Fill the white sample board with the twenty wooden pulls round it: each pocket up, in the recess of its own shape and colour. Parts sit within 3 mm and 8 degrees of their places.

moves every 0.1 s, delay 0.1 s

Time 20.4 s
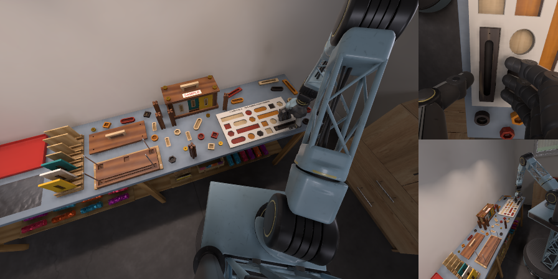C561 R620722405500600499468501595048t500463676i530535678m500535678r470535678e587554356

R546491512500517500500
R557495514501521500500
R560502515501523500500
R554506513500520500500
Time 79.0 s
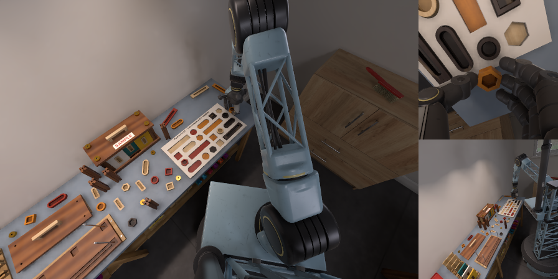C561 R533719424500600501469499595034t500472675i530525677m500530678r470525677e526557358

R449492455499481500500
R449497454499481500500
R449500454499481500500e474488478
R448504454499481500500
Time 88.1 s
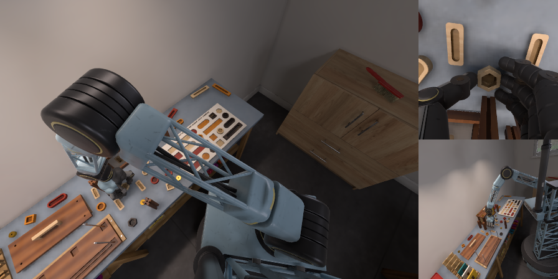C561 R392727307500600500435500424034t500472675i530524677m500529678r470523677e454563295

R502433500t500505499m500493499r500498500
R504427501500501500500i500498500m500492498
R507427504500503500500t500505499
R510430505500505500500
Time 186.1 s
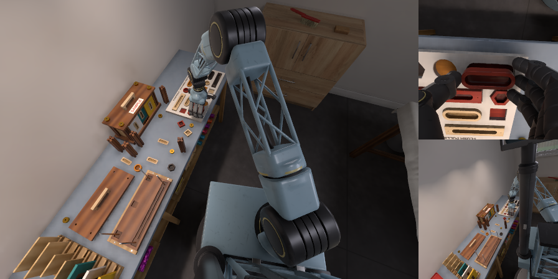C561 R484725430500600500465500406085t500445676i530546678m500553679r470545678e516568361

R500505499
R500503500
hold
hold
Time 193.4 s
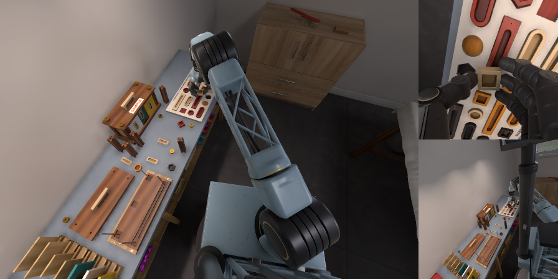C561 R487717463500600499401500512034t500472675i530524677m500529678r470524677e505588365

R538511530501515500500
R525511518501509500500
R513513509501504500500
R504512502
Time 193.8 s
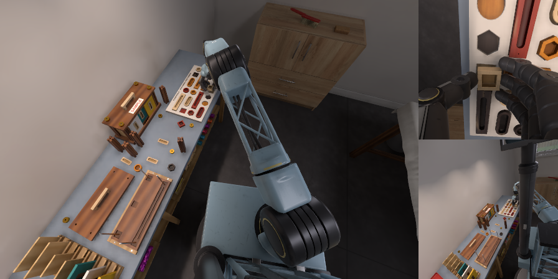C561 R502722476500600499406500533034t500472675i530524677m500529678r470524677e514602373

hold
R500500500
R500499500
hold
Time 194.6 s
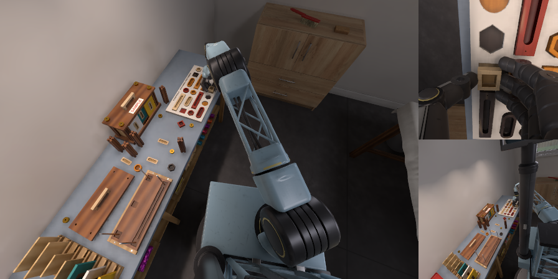C561 R502725476500600500406500535034t500472675i530524677m500529678r470524677e515604374

R500503500
hold
R500501500
hold
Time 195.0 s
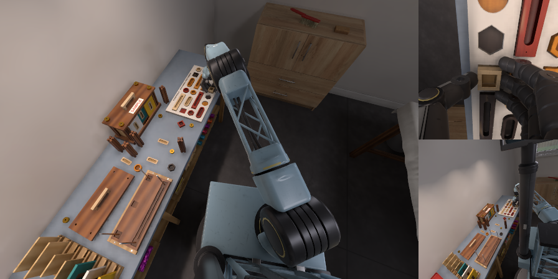C561 R502727476500600500407500536034t500472675i530524677m500529678r470524677e515605374

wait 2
R501499500t500502499m500496499
Rt500501500m500499500
Rt500499500i500501500m500501500r500501500
Rt500499500
Rt500499500i500502500m500501500r500502500
R500499499t500498500i500502500m500501500r500502500
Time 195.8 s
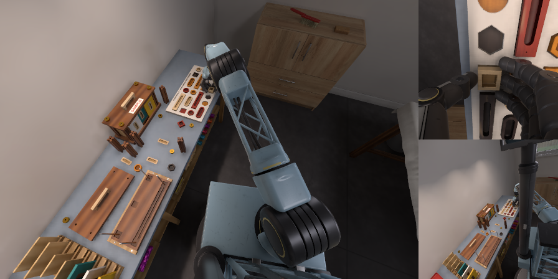C561 R502727476500600500407500536036t500471675i530525677m500531679r470524677e515605374

Rt500495500i500505500m500504500r500505500
Rt500496500i500504500r500504500
Ri500504500m500502499r500505500
Ri500503500m500500499
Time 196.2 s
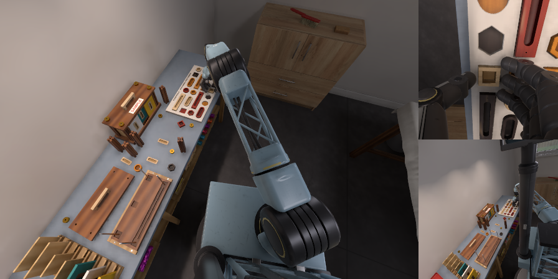C561 R502727476500600500407500536043t500467676i530529677m500533679r470528677e515605374

Rt500499500i500502501r500503501
R500495500t500496500i500505501m500502500r500505501
R500486499
R495480493500497500500
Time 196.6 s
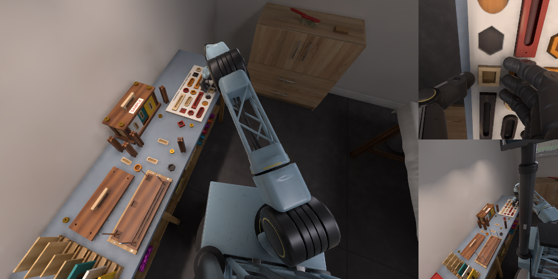C561 R502726476500600500407500536044t500466676i530532678m500533678r470532678e515605373

R488481483500493500500r500502500
R478485469500488500500
R469487456500484500500
R463488447500481500500e475452473
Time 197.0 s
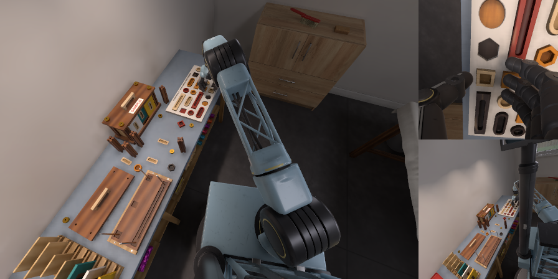C561 R498719470500600500404500527049t500463676i530535678m500535678r470535678e511593370

R461491444499479500500e475458472
R460495443499478499500e478463472
R460498443499478499500e481467473
R459501442499479500500e481472474
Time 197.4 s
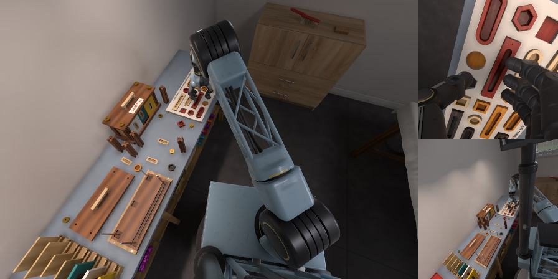C561 R483716448500600500400500499049t500463676i530535678m500535678r470535678e502575359

R460505443499479500500
R461509443499479500500
R462511445500479500500
R466511451500481500500
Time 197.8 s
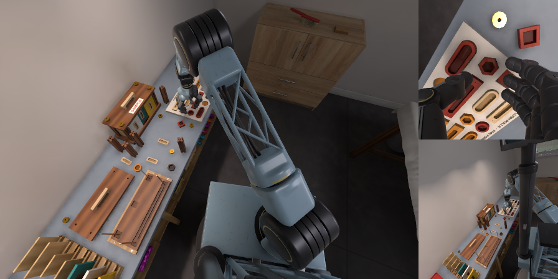C561 R467717425500600500405500470049t500463676i530535678m500535678r470535678e495565349

R472511461499485500500
R482511474499490500500
R491513486
R497510495
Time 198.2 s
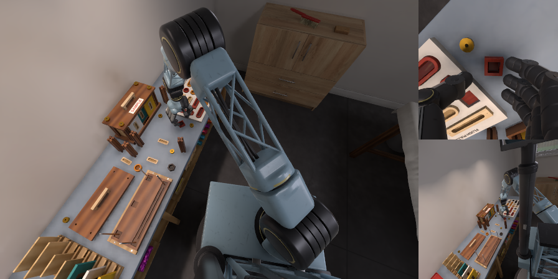C561 R456722409500600500413500450049t500463676i530535678m500535678r470535678e490563344

R499505499500500500500
R500501501
hold
hold
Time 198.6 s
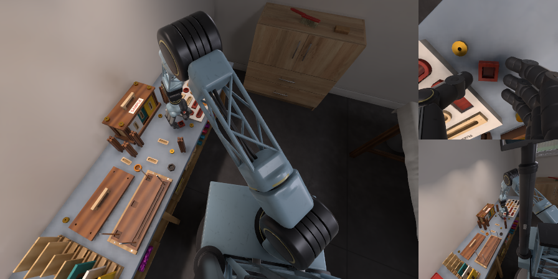C561 R455725407500600500414500449049t500463676i530535678m500535678r470535678e489565344

hold
R501504499e497503500
R501509499e497506502
R501514499e497509504
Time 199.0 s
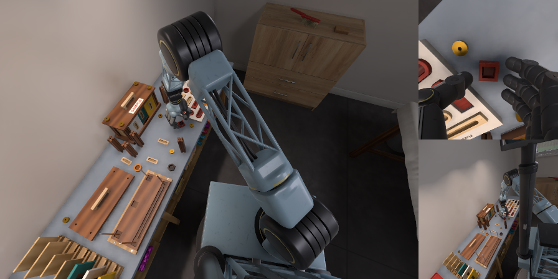C561 R455725407500600500414500449049t500463676i530535678m500535678r470535678e489565344

R500514500e498510505
R500512500e498509504
R500508500e499506503
Re499503501
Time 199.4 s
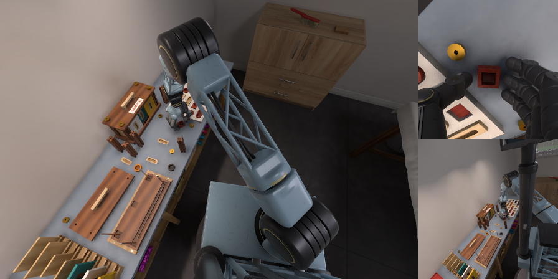C561 R455731407500600500414500449049t500463676i530535678m500535678r470535678e488569345

hold
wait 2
Rt500501500i500498500m500498500r500498500
Rt500505500i500495500m500495500r500495500
Rt500508500i500492500m500491500r500491500
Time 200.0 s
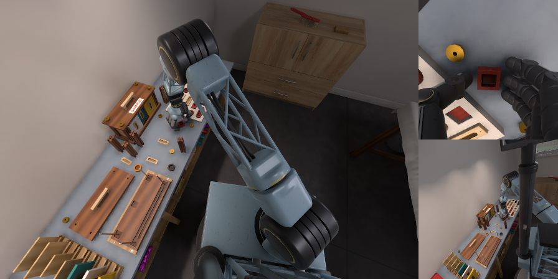C561 R455732407500600500414500449048t500463676i530534678m500534678r470535678e487569346

R500501500t500510500i500495500m500495500r500490500
Rt500504500i500495500m500495500r500495500
Rt500499500i500495500m500499500r500496500
Rt500501500i500499500m500497500r500501500
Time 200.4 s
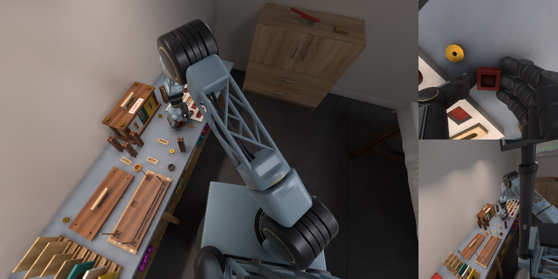C561 R455732407500600500414500449036t500470676i530528678m500529678r470526678e487570346

Rt500505499i500499500m500496499r500499500
R501498500t500507498i500500499r500499499
R501489500t500507498i500498499m500495499r500497499
R500480500500502500500i500498499
R500479502500507501500m500493499
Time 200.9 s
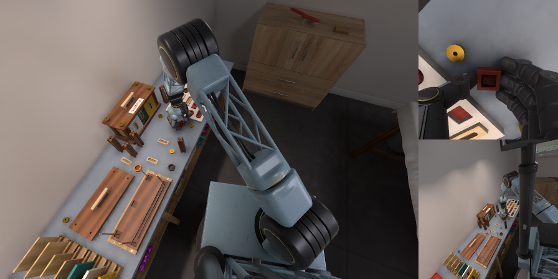C561 R456731407500600500414500449034t500471675i530525677m500529678r470525677e488568345

R500485504499513500500m500493498
R501491508499521500500
R500493510500528500500i500499500e488502492
R501494512500533500500e485505492
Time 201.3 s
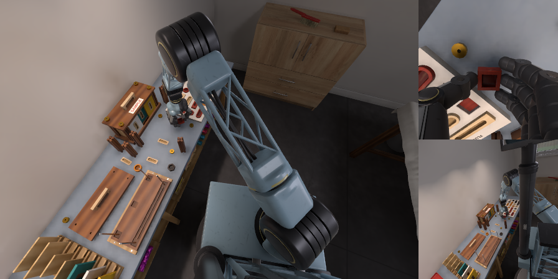C561 R455724409500600500407500464034t500472675i530524677m500529679r470523677e488565343

R500496512500535500500
R501497513500536500500
R502497512500536500500
R501496512500536500500
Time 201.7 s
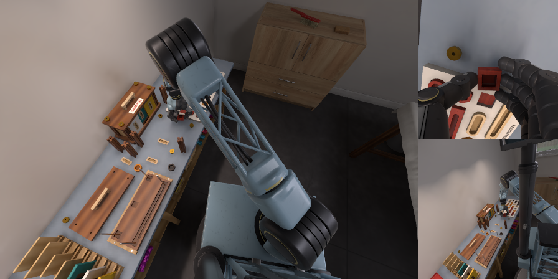C561 R456722414500600500401500511034t500472675i530524677m500529678r470523677e482567340

R500496513500535500500
R501498513500535500500e485512494
R501498513500535500500e485513494
R500499512500536500500
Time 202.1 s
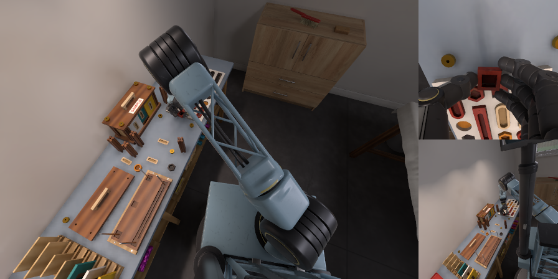C561 R456721419500600500418500557034t500472675i530523677m500529678r470523677e478571338

R500499512500536500500
R501499512500536500500
R501499513501536500500
R501500512501536500500
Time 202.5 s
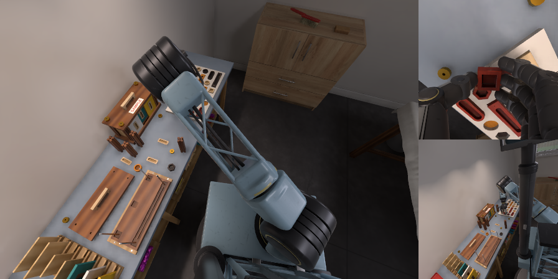C561 R456720424500600499456500590034t500472675i530523677m500529678r470523677e473576337

R501500512500535500500e489516498
R501501512500534500500
R501502512500533500500
R501502510500527500500
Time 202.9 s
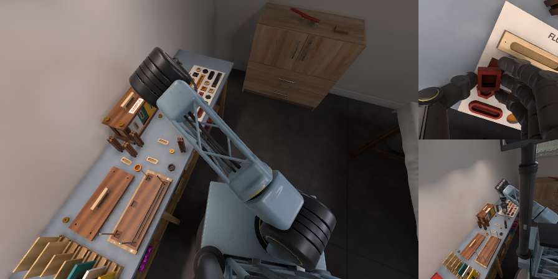C561 R456721429500600500504500600034t500472675i530523677m500529678r470523677e469582336

R501503507500520500500
R500508504501511500500
R500513501501505500500
R500510500
